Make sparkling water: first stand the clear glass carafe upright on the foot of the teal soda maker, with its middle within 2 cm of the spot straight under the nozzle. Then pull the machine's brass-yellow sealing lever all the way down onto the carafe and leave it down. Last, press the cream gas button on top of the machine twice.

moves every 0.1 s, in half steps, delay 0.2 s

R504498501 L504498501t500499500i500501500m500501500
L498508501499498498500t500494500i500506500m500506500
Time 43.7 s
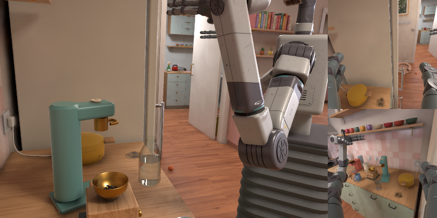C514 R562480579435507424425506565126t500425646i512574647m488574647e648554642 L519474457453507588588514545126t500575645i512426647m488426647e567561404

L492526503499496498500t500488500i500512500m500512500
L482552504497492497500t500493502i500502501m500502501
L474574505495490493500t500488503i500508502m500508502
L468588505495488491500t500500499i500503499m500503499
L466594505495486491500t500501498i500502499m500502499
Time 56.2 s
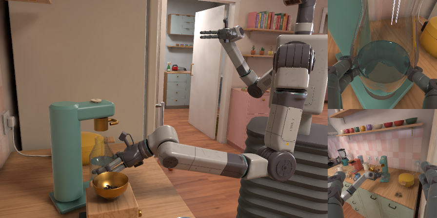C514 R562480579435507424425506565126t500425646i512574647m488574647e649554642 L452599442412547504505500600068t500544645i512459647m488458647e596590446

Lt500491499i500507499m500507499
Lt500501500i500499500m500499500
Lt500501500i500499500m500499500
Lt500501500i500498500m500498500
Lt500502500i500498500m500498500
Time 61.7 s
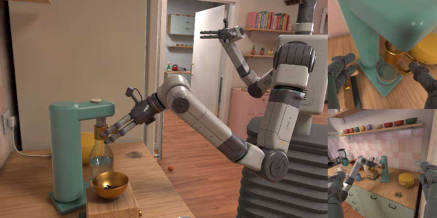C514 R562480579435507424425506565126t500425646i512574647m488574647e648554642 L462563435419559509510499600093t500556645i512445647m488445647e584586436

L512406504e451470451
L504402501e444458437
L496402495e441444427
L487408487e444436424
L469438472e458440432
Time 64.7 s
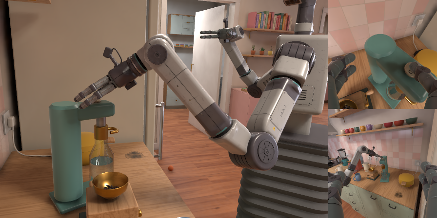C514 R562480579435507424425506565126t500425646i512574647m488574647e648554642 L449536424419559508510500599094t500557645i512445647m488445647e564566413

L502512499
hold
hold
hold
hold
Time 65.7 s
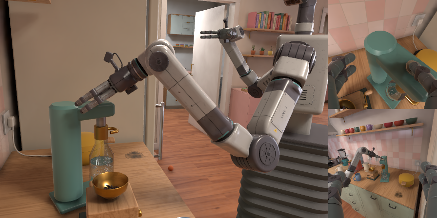C514 R562480579435507424425506565126t500425646i512574647m488574647e649554642 L449538424419558509510499600094t500557646i512445647m488445647e565569415

L502480499
L502476499
L504480501
L504490501
hold
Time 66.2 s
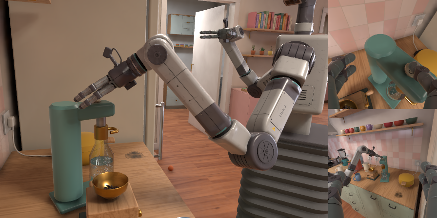C514 R562480579435507424425506565126t500425646i512574647m488574647e648554642 L448535424419559508510500599093t500556646i512445647m488445647e563567414

hold
L515482499t500503500i500497500m500497500
L529468498t500509500i500491500m500492500e499498498
L556466496t500512500i500486500m500487500e512506498
L580470493t500516499i500487500m500484500e528516495
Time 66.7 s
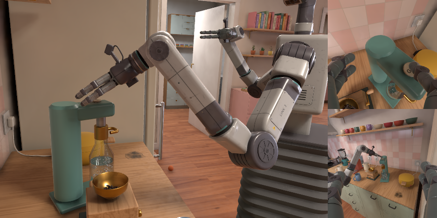C514 R562480579435507424425506565126t500425646i512574647m488574647e649554642 L450533424419559508510500600096t500557646i512444647m488444647e563566413

L597478492i500489499e540522495
L601486493e544524500
L597488492e543522502
L588490493e547514490
L571492492e547502475
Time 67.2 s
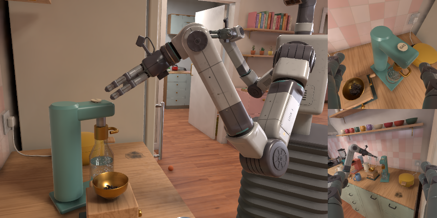C514 R562480579435507424425506565126t500425646i512574647m488574647e649554642 L473527422419558508510500600126t500575645i512427646m488426647e571570412

L549494496e533500480
L527494497
L508496499
hold
hold
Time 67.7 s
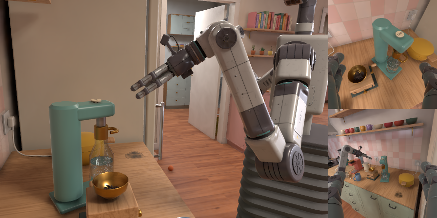C514 R562480579435507424425506565126t500425646i512574647m488574647e648554642 L486526420419558508510500600126t500575645i512426646m488426647e581572409

hold
hold
hold
hold
hold
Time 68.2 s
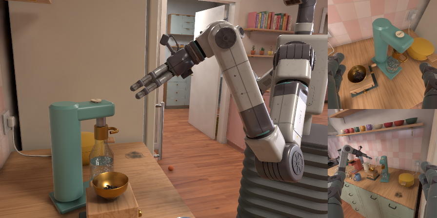C514 R562480579435507424425506565126t500425646i512574647m488574647e648554642 L486526421419559508510500599126t500575645i512426646m488426647e581572409

hold
hold
hold
hold
hold
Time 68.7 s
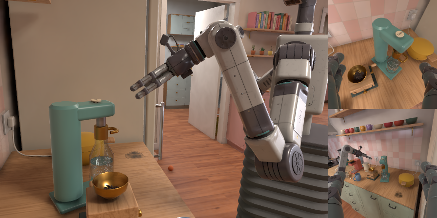C514 R562480579435507424425506565126t500425646i512574647m488574647e648554642 L486526421419559508510500599126t500575645i512426646m488426647e581572409

hold
hold
hold
hold
hold
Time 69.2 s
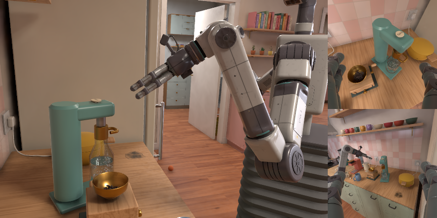C514 R562480579435507424425506565126t500425646i512574647m488574647e648554642 L486526421419559508510500599126t500575645i512426646m488426647e581572409

done
